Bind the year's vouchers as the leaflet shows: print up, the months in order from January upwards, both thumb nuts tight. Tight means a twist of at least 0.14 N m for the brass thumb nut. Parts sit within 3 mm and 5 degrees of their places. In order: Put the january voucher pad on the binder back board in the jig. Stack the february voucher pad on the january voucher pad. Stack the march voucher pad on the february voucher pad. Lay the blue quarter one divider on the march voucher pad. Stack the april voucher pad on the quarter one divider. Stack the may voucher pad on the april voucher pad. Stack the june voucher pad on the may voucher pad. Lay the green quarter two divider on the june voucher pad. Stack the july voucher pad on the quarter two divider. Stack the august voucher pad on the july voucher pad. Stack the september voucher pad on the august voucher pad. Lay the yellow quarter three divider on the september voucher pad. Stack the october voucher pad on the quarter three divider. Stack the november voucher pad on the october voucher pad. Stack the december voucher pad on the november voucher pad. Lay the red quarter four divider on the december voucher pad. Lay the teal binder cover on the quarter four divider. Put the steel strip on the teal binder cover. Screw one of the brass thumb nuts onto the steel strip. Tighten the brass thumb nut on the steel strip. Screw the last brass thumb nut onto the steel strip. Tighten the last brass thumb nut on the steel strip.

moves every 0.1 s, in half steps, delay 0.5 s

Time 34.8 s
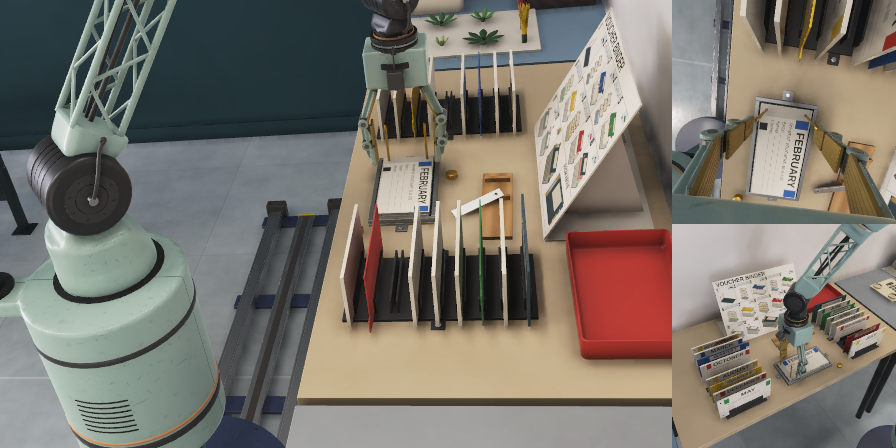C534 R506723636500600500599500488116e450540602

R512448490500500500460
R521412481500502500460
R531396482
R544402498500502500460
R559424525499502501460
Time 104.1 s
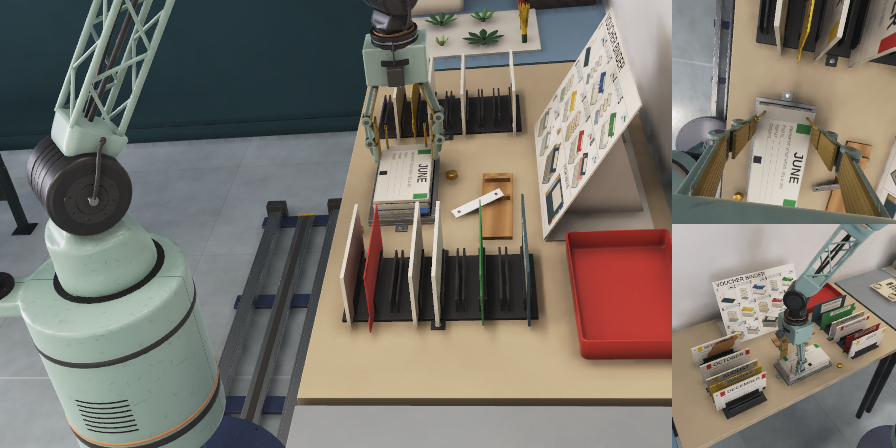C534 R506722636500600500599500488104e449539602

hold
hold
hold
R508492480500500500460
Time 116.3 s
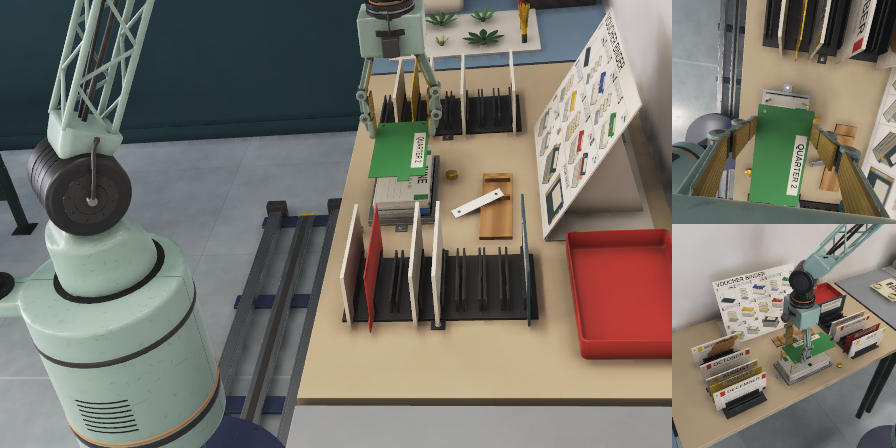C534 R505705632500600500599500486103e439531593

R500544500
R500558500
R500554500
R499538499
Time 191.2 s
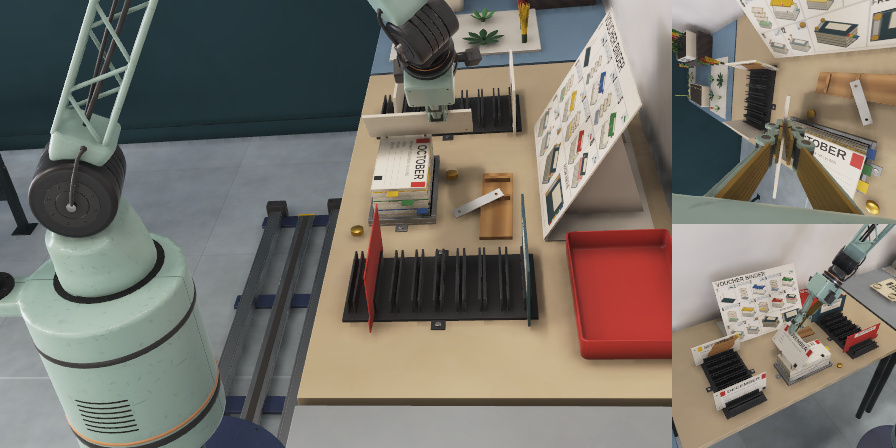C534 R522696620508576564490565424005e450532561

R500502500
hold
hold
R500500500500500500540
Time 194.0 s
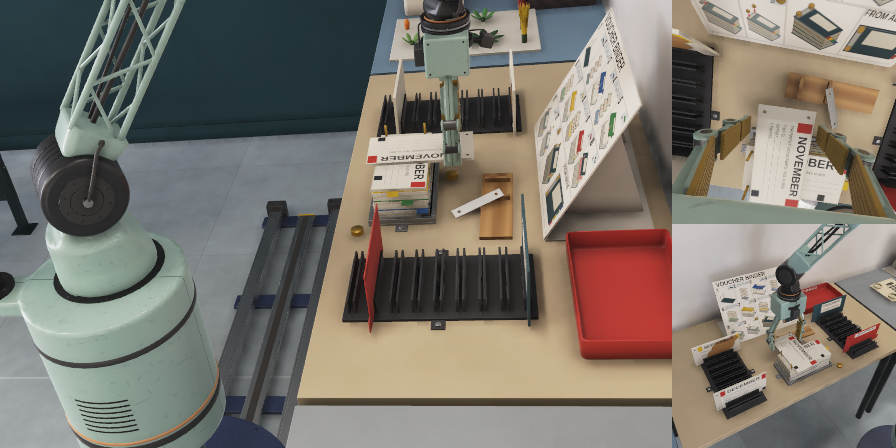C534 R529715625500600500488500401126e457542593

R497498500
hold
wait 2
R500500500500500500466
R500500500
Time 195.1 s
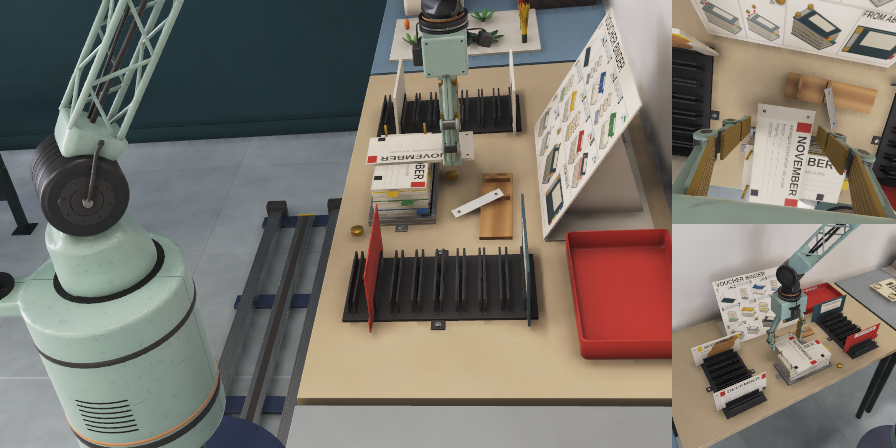C534 R529714625500600500488500401126e457541593

R500482494500494500500
R497464489500484500500
R491452483500466500500
R481454485499448501500
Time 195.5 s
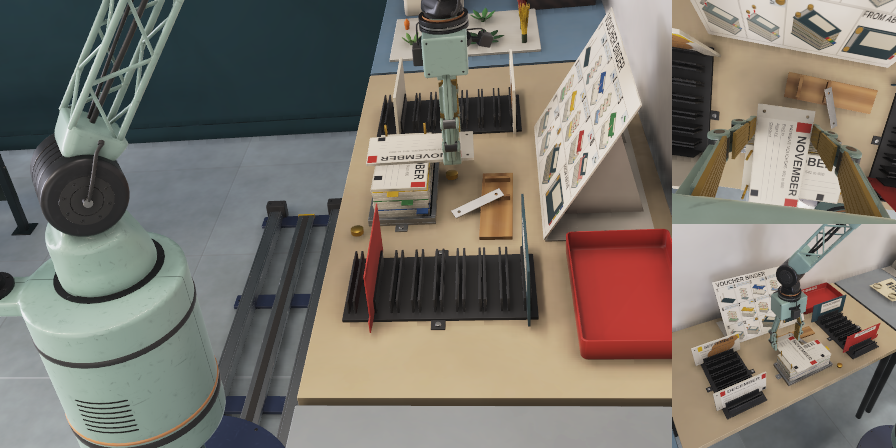C534 R529714625500600500488500401104e457541593

R467470494499434501500
R459490505499428501500
R455500515499424501500
R454502517499424504500
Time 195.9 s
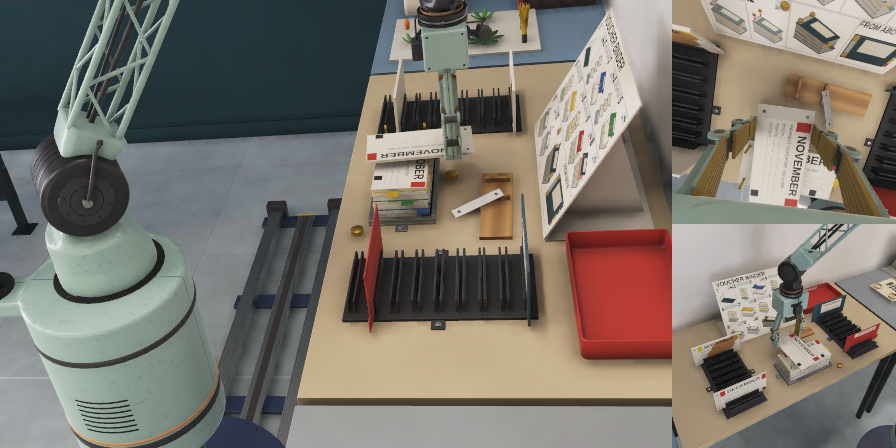C534 R528709624501600500497500400104e454539592

R452502515500424503500
R454502514500424503500
R455500515500426503500
R459502514500432503500
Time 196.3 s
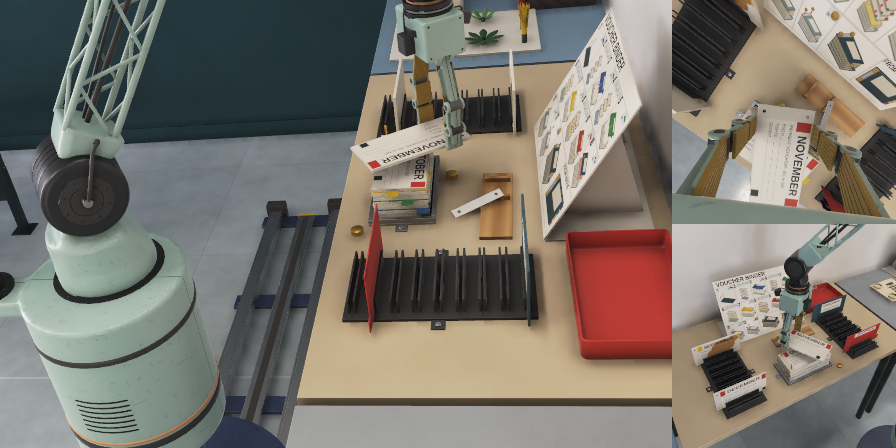C534 R521704623501600500544499410104e447534589

R466502512500446503500
R476502508500460503500
R485500505500474503500
R492498503500484503500
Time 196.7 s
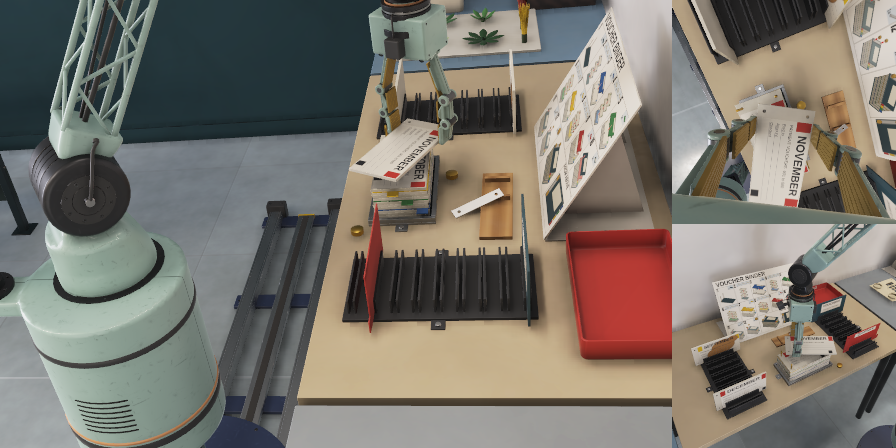C534 R512705626501600500585499447104e442532591

R496498502
R499500501500498500500
R500500500
hold
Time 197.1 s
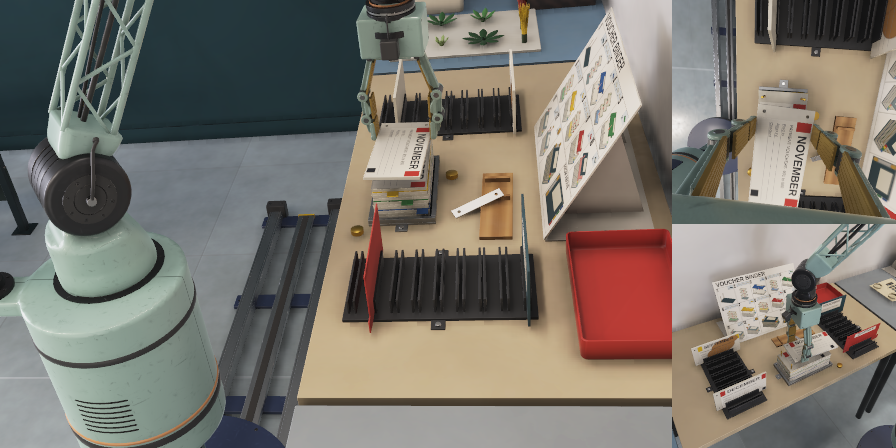C534 R505705628500600500598500481104e439530592

hold
hold
hold
R503500514
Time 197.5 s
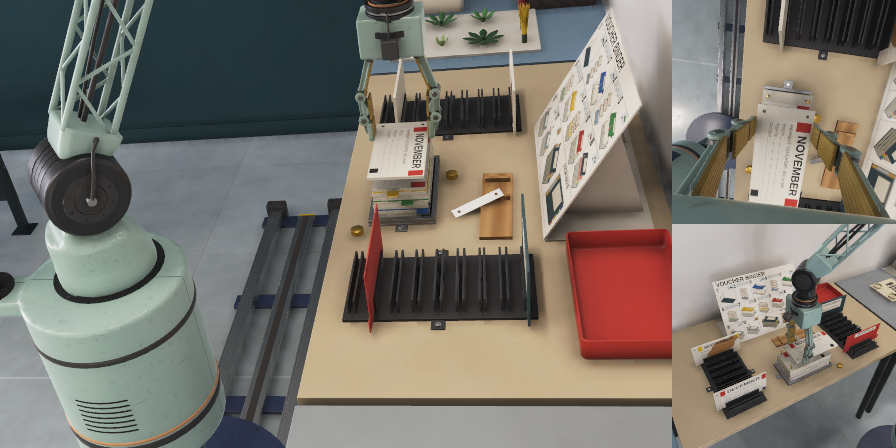C534 R504705629500600500599500486104e438530592

R505500527
R505500535
R504500531500498500500
R502508518
R502516504
R500522500
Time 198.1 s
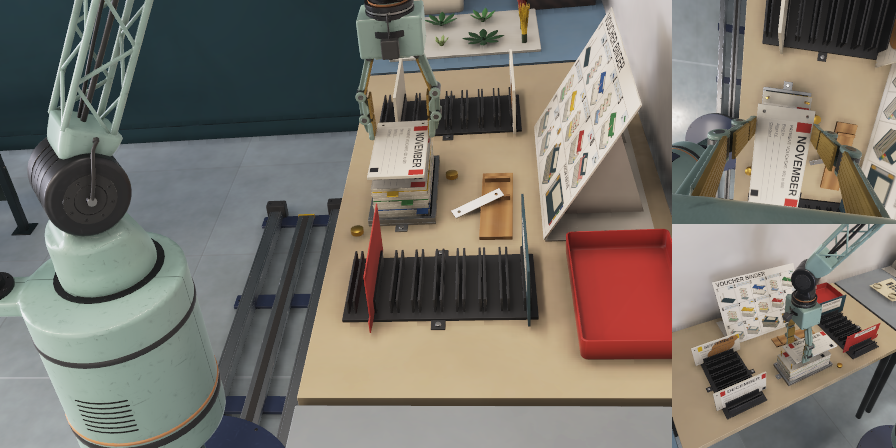C534 R505705630500600500599500486104e438530592

R500524500
R500528500
R500528500
R500520500
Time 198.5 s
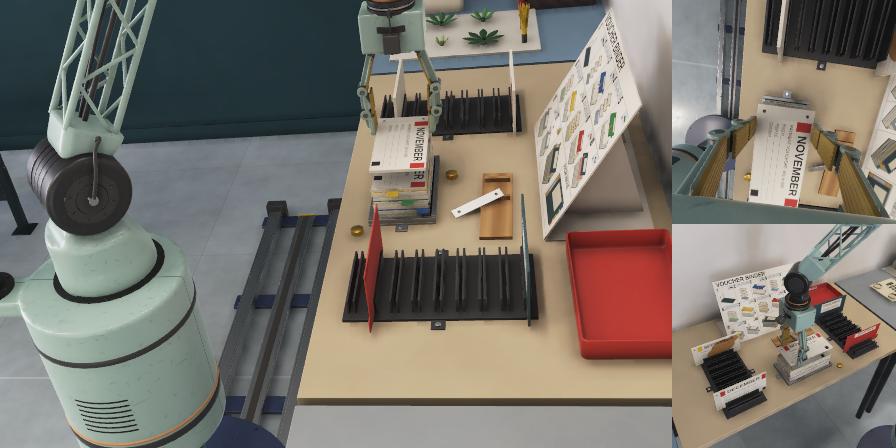C534 R506706635500600499599500486104e439532596

hold
hold
hold
hold
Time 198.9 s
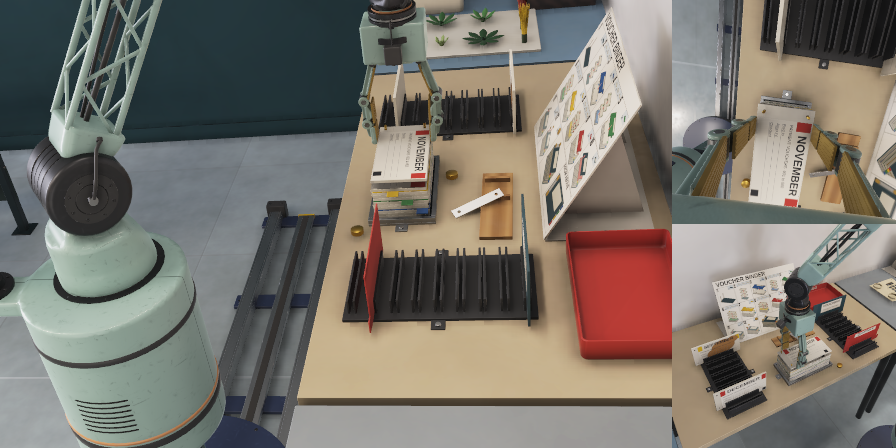C534 R506712635500600500599500486104e443534597

R500478500500500500512
R500460500
R500464500
R500488500
hold
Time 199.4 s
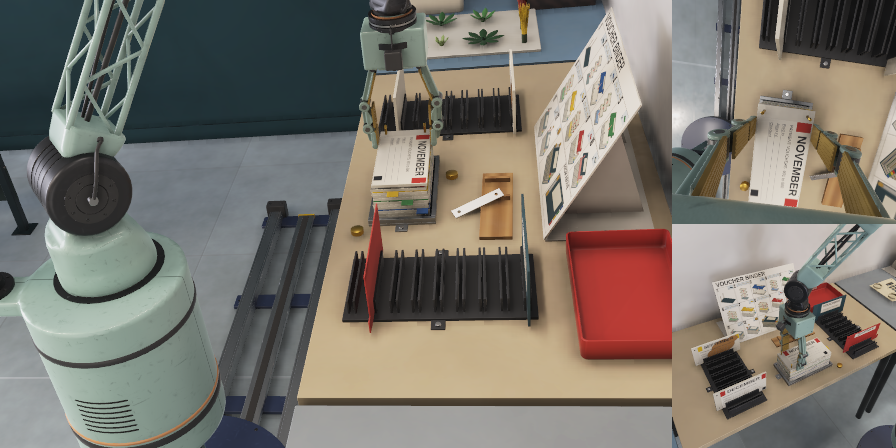C534 R506714635500600500599500486104e444535598

hold
hold
hold
R496478496500500500460
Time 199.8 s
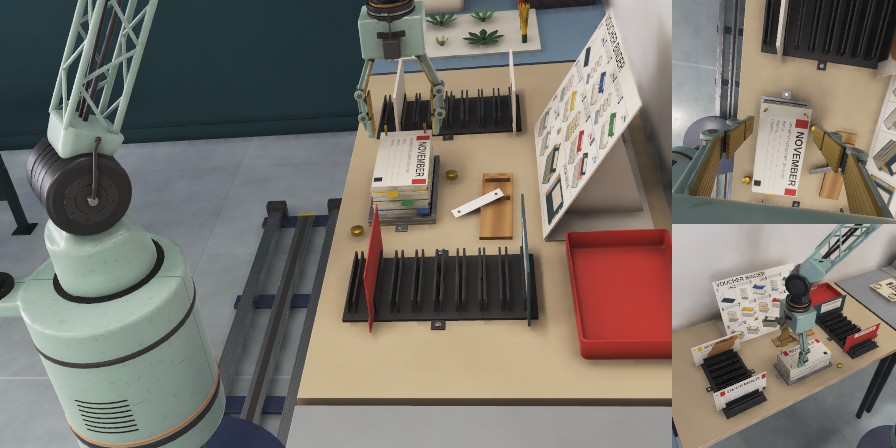C534 R506708635500600500599500486116e441533596

R493456496500500500460
R492444520500500500460
R496456554500500500460
R499476593499500501460
R503490619499500501460
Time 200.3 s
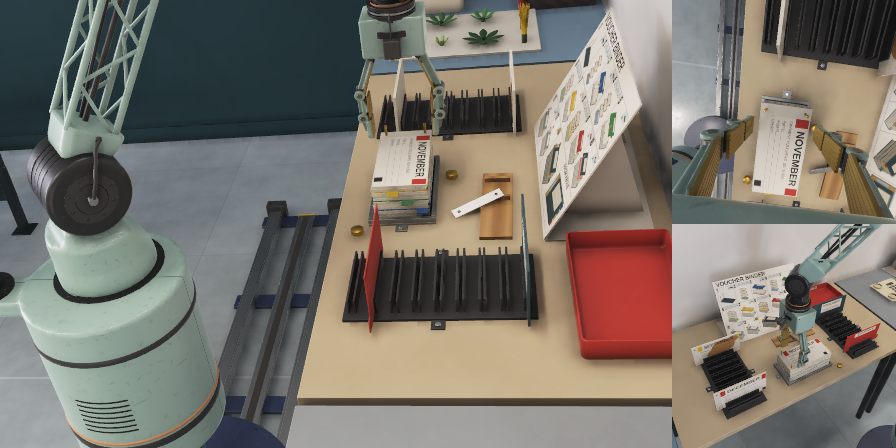C534 R505708635500600500599500486116e441533596

R506502636499500501460
R503500636500500500468
R505502634503500500500
R506506633
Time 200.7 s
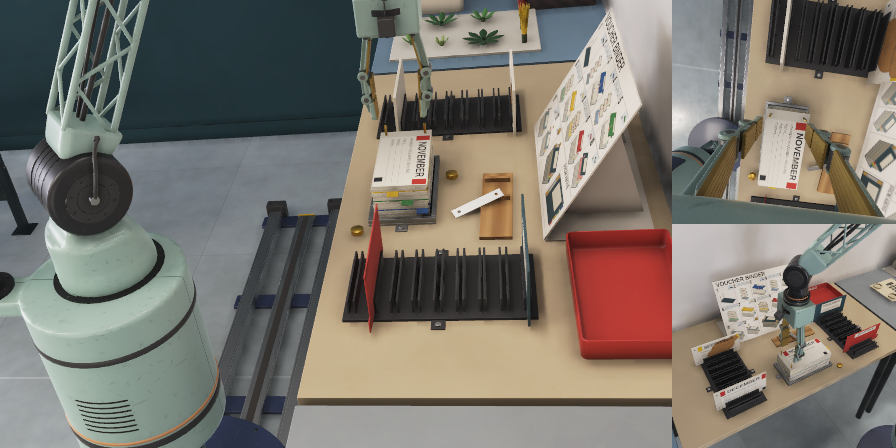C534 R504698642500600500599500486077e434529595

R507516626
R508526616
R510538606
R512546594
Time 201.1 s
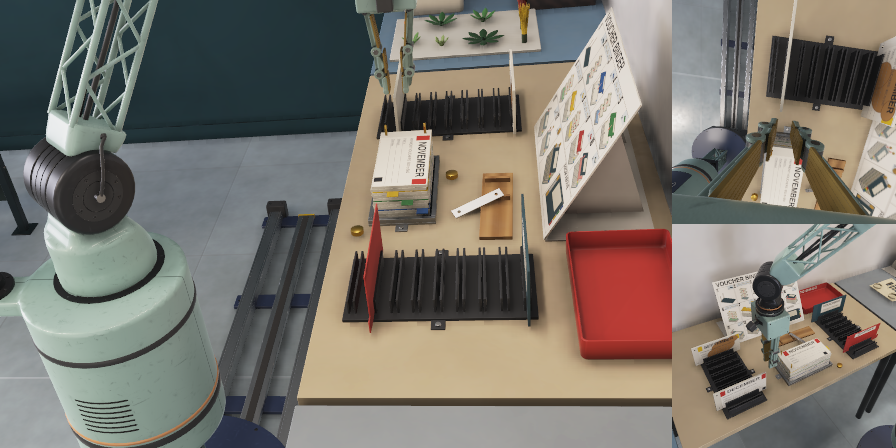C534 R505697668500600498599500486024e436535609

R510544576
R508534555
R505518530
hold
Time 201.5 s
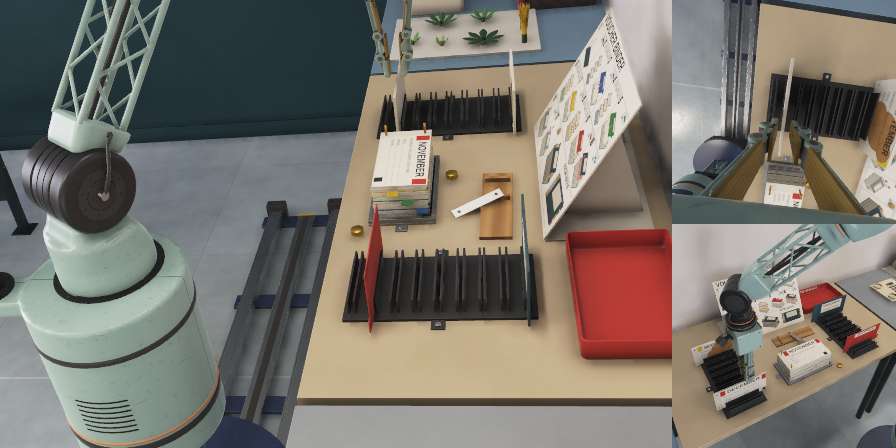C534 R506700693499600498599500486024e440544625

hold
hold
hold
hold
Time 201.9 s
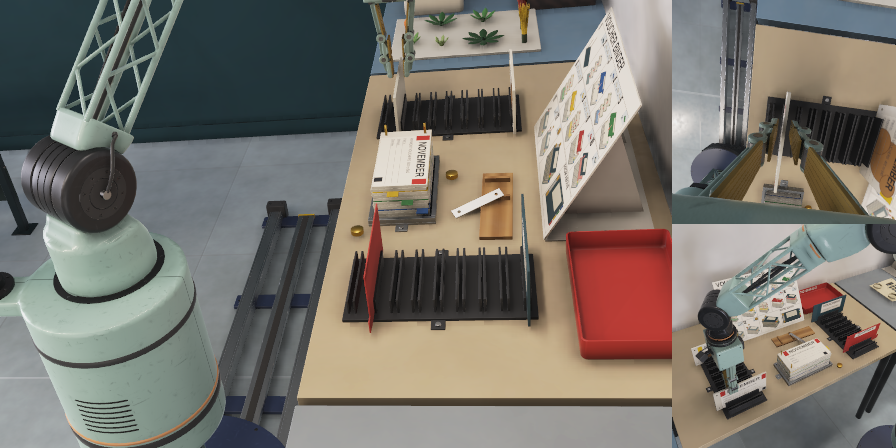C534 R508708707499600498599501486024e444554637

R500500500501500499476
hold
R500500500500500500500
hold
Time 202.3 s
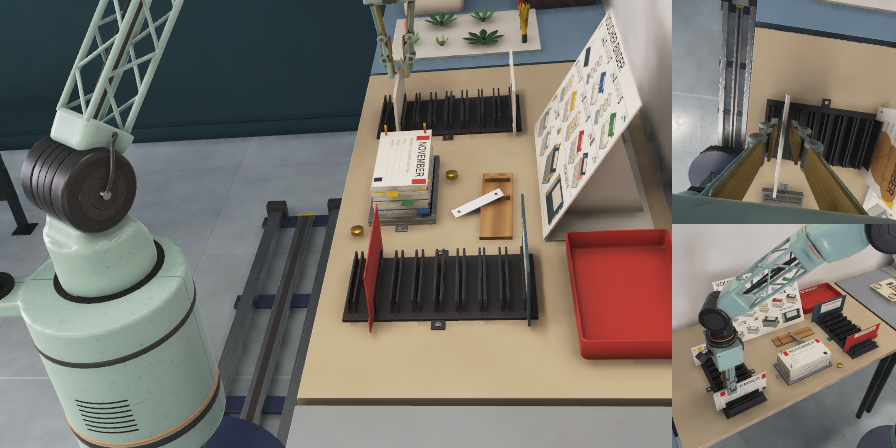C534 R508708707500600500599500486024e444554637

hold
hold
R499488499
R498466496
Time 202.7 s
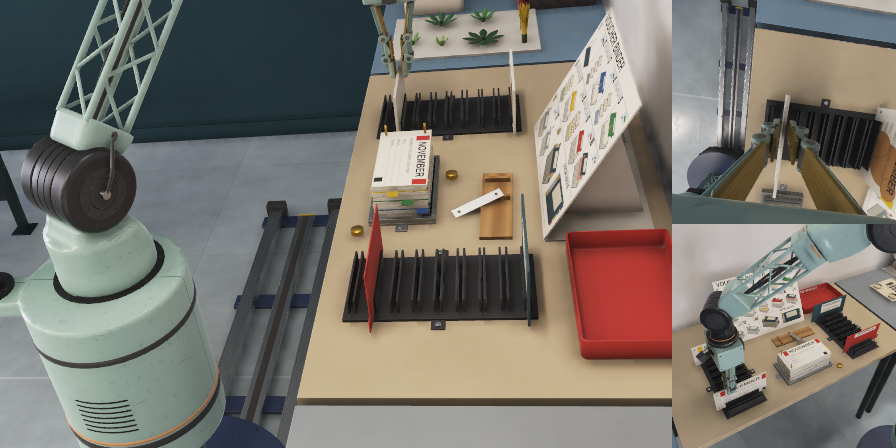C534 R508708707500600500599500486009e444554636

R501434484
R505410469500500506500
R519398454500500511500
R540398447502500521500
R550412445502504524500
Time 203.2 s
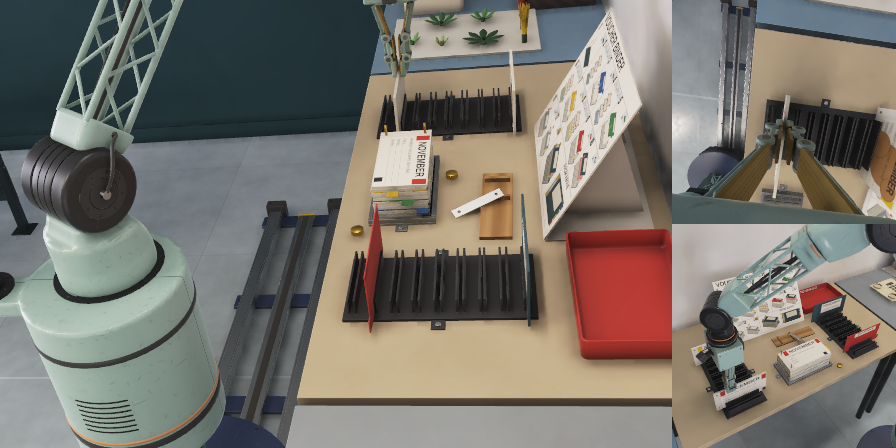C534 R508708707500600500599500486005e444554636

R545434447502508524500
R528462438502522518500
R516488419500540514500
R508504399505556513500
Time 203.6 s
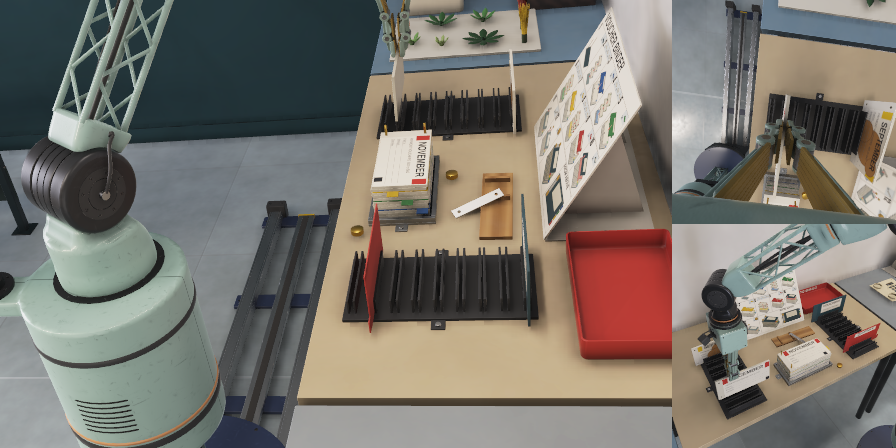C534 R509691702498600501599502486005e441546628

R506506384506566514500
R505504373507572513500
R505504370507574513500
R504504371509572511500
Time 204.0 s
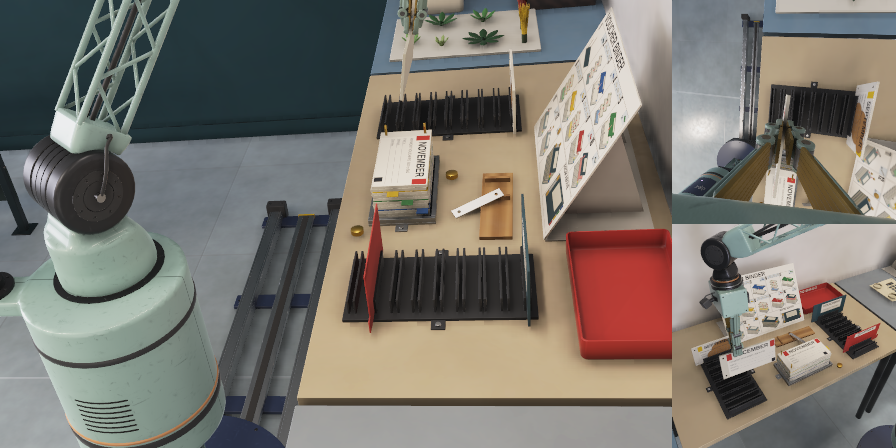C534 R518677690484599504596517479005e448546618

R505506373509572511500
R505506373509572508500
R507506371510572507500
R504506380510568504500
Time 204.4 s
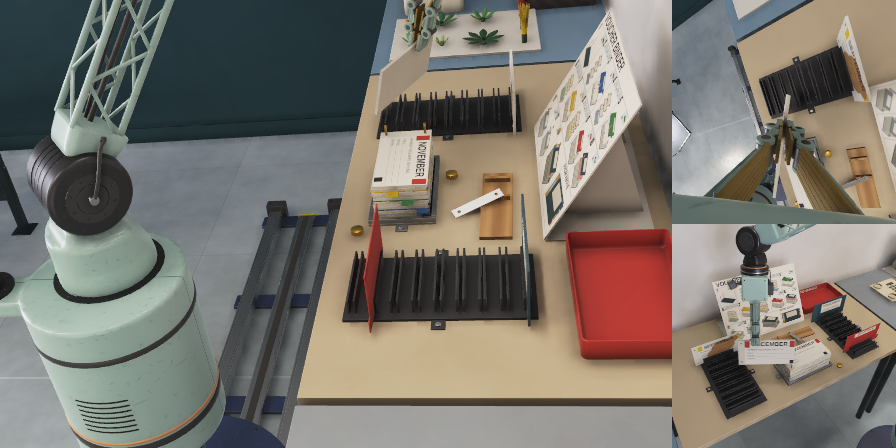C534 R519678668479596518576527440005e448538600

R505506394509560503500
R502518425511546503500
R503534459520528500500
R504550487525514499500
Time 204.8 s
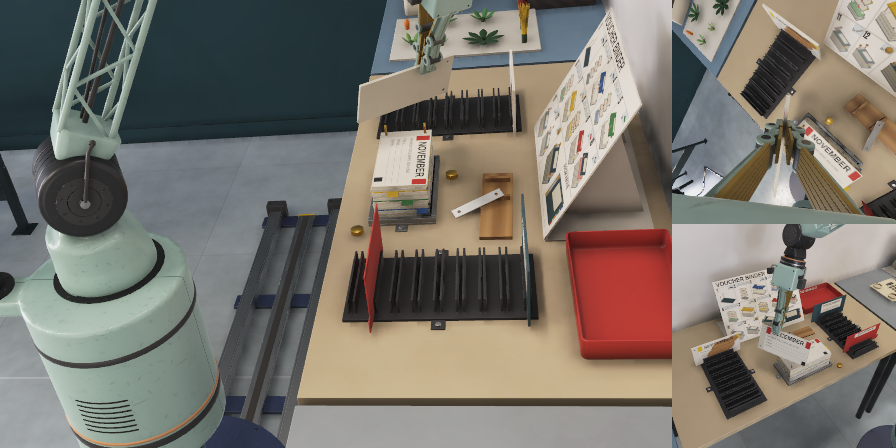C534 R520680641487592537533539414005e443530579

R504552504527504498500
R505546513520500497500
R502542516
R500528511
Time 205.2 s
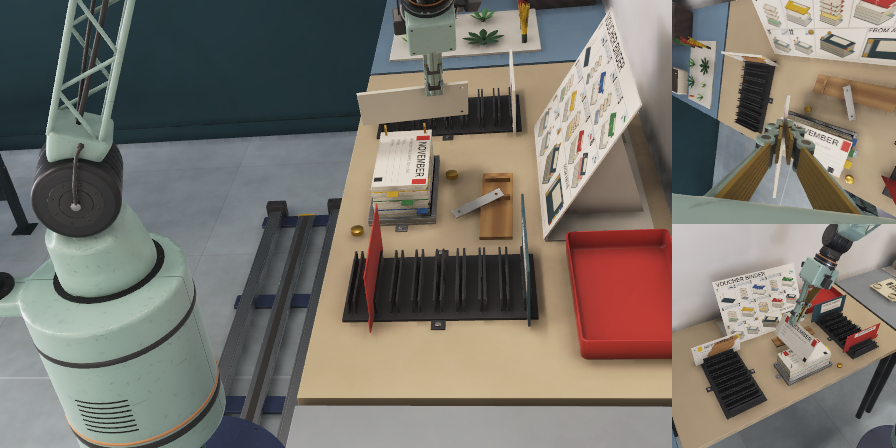C534 R521681620504587549494549413005e436524565

hold
R500502500500500500500
hold
hold
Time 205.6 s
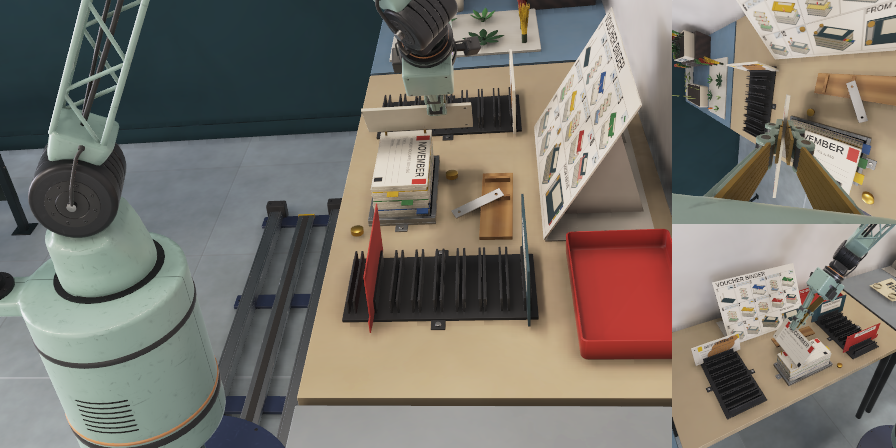C534 R522692619509577563489564424005e447530560

R500500500500500500540
R500500500500500500540
R499500501497500500540
R499502504494500500540
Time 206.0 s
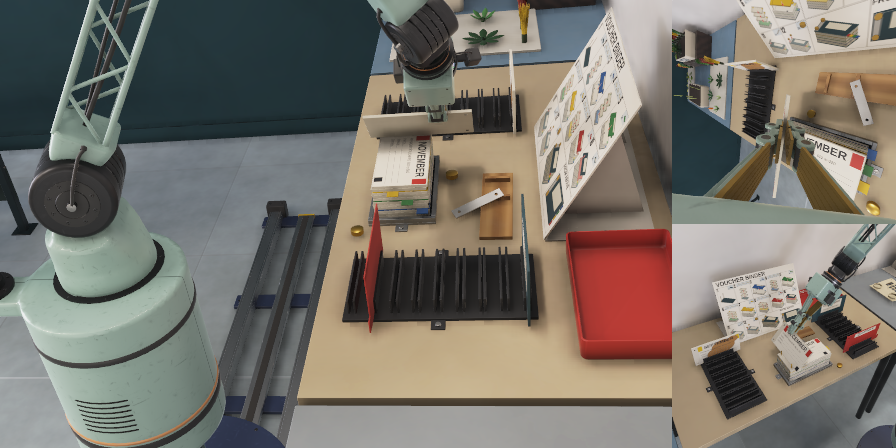C534 R522695621509577564490564424005e450532561

R499508507490500502540
R502516507483500503540
R503528511475500503540
R502536516468500505540
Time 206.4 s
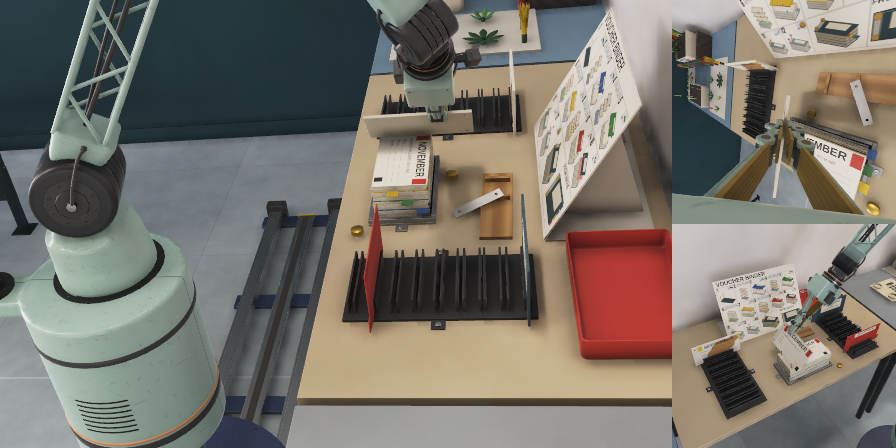C534 R522695621509576564490564424010e450532561

R502544521465500505540
R503546523462500505531
R508540518462500502500
R510528510465500502500
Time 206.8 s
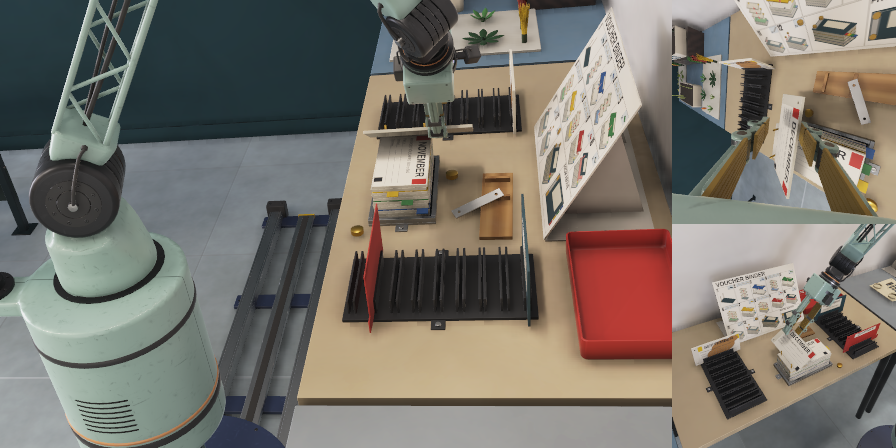C534 R522697621508581559489559420066e449531564

R510520501465500502500
R517522497463498504500
R521520495463496504500
R522516494470498502500
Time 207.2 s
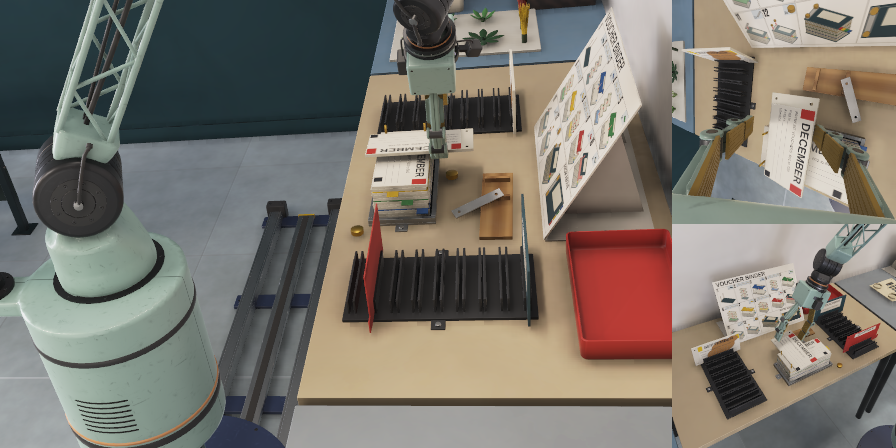C534 R523705625504592539487539409124e451533575

R515508495479500499500
R508502497487500499500
hold
hold
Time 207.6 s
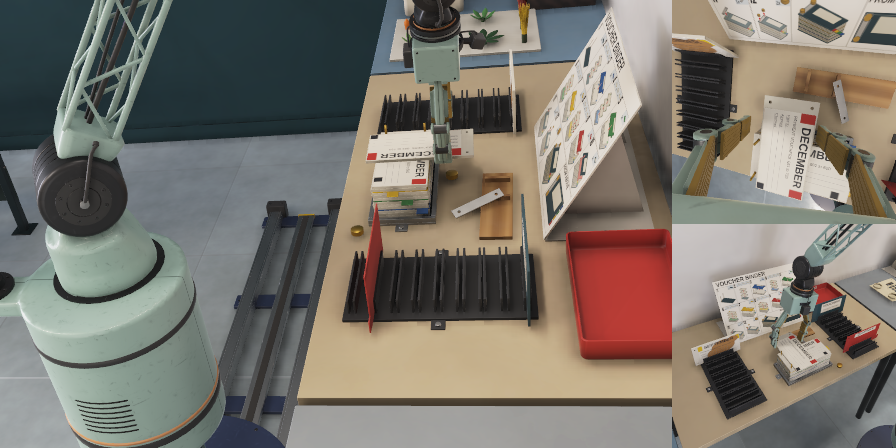C534 R525711626501599516487516402126e453537586

hold
R500500500500500500466
hold
hold
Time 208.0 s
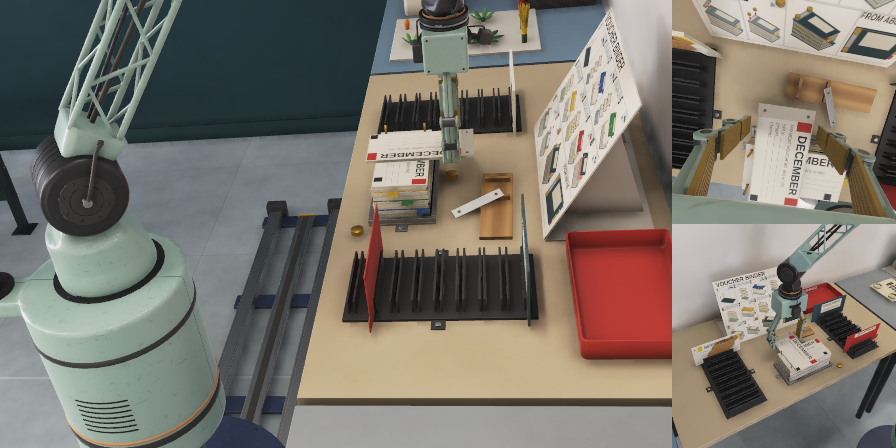C534 R528712625500600501488500401126e456541592

hold
hold
hold
R500498500500498500500
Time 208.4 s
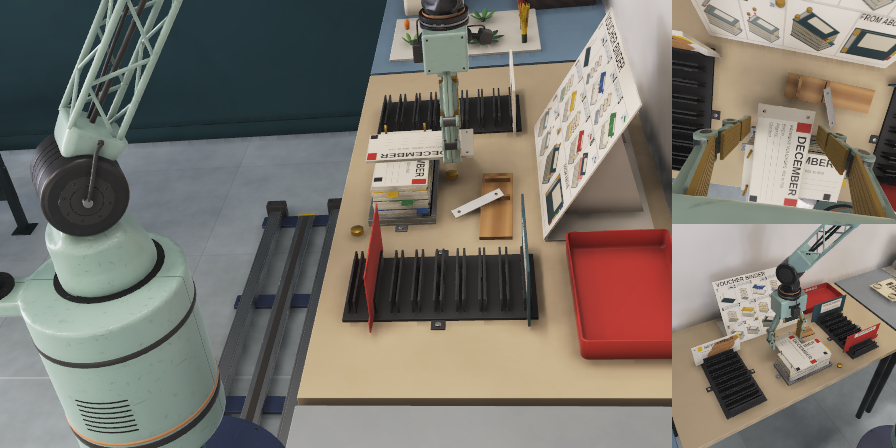C534 R529713625500600500488500401124e456541593

R498484496500494500500
R496468490500484500500
R488458483500466500500
R481462482501448501500
R469476492500434503500
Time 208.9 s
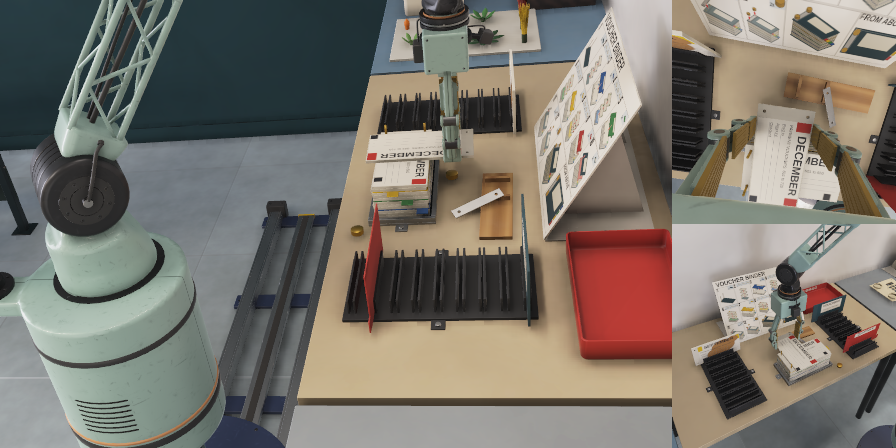C534 R529713625500600500488500401104e456541593

R459492505499426501500
R454500514499424501500
R451502514499422501500
R452502515500424503500
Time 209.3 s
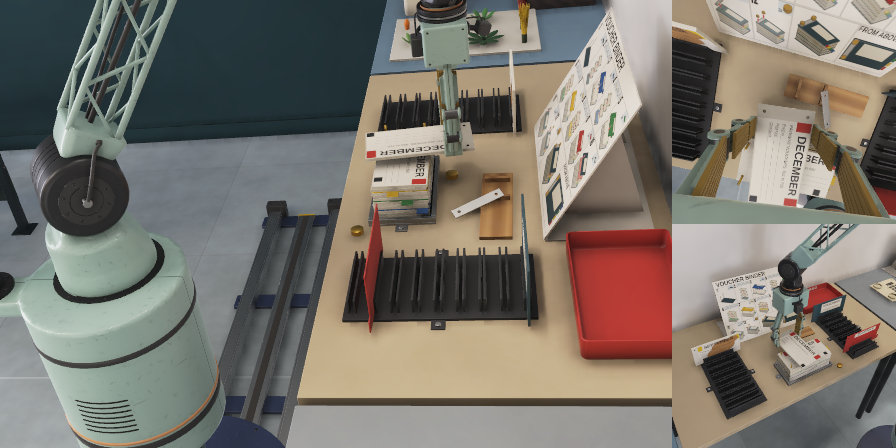C534 R528708623501600500501500400104e452538590

R454502514500424503500
R456500514500426503500
R458502512500432503500
R466502509500448503500
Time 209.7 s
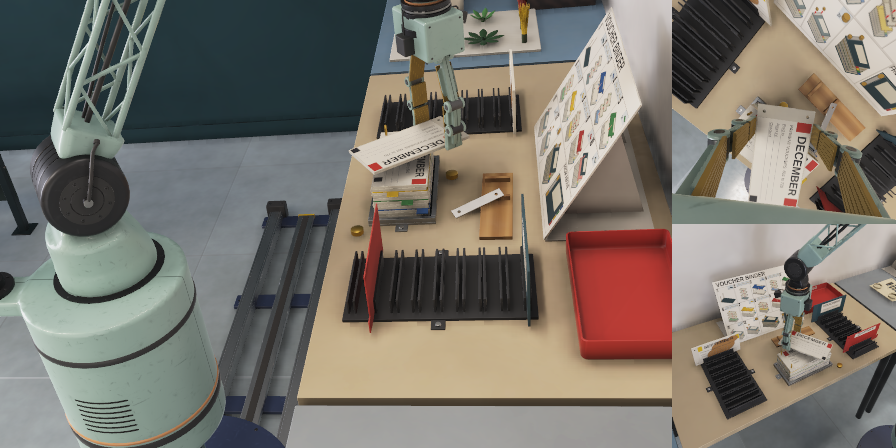C534 R520705623501600500550500414104e446534589

R476500508501462501500
R487498505501474501500
R492500503500484503500
R496500502
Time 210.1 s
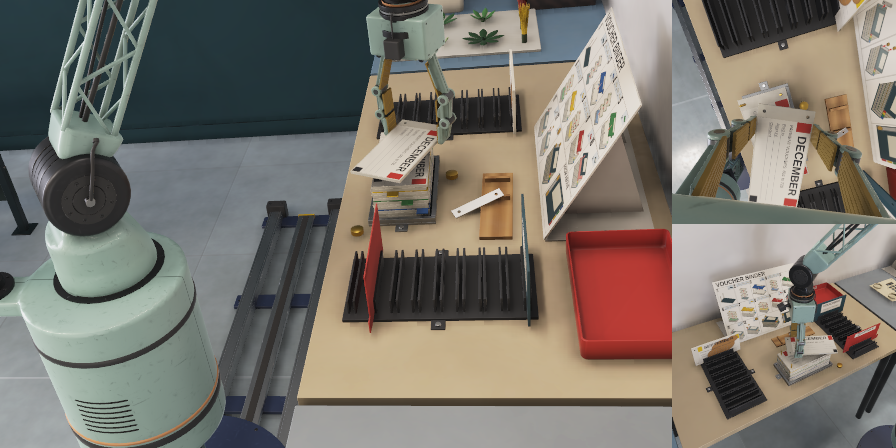C534 R510705626501600500588499453104e441531591

R497500500499498501500
hold
hold
hold
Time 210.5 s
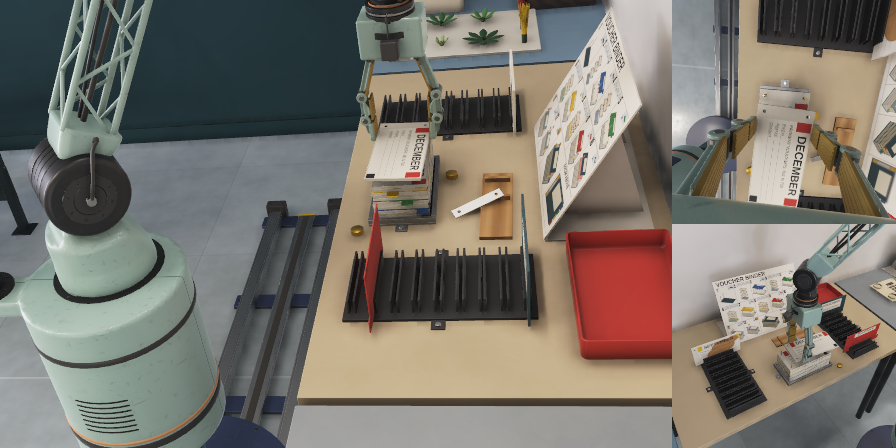C534 R505705628501600500599499483104e438530591

hold
hold
R503500517
R506500531500498500500
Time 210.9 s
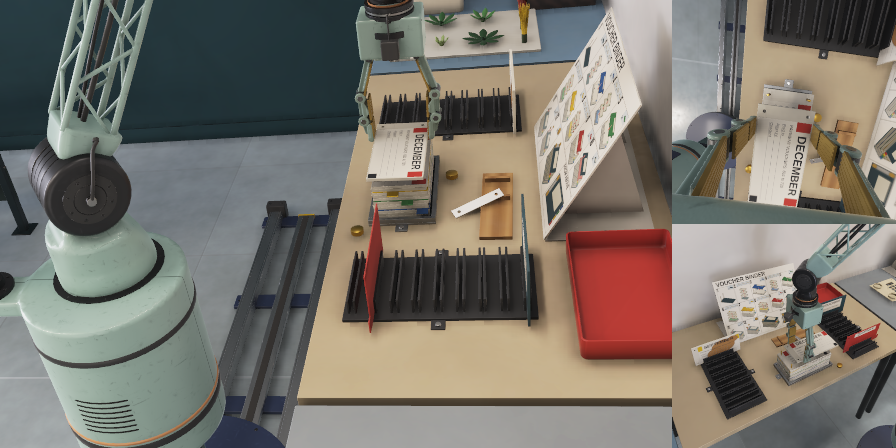C534 R504705628500600500599500486104e438530592

R507500537
R505500532
R503506520
R502514507
R500518500
R499518499
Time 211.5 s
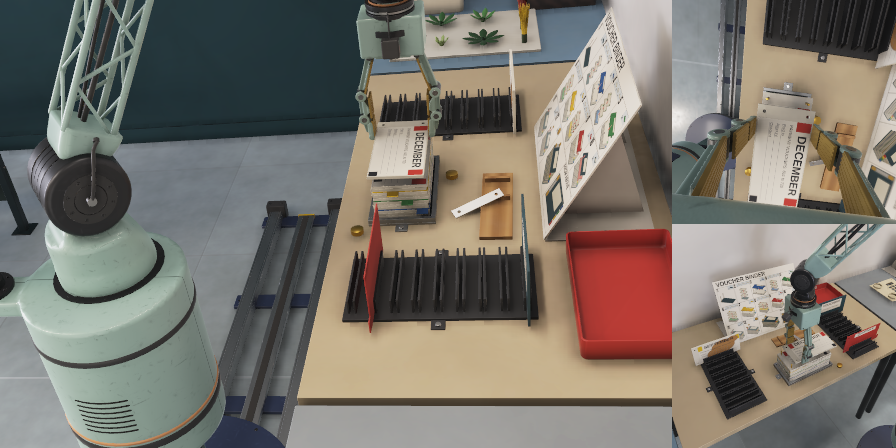C534 R505705631500600500599500486104e439531593

R500520500
R500524500
R500516500
R500506500499500499500
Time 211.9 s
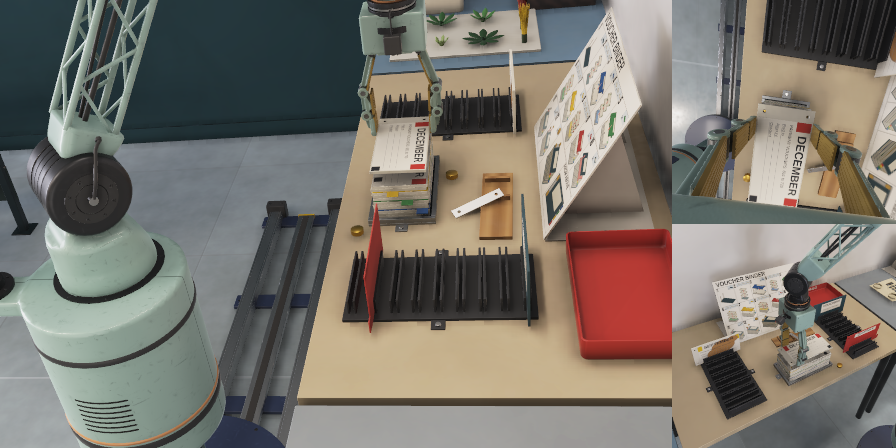C534 R506707635499600499599500487104e440532596

hold
hold
R500480500500500500512
R500462500
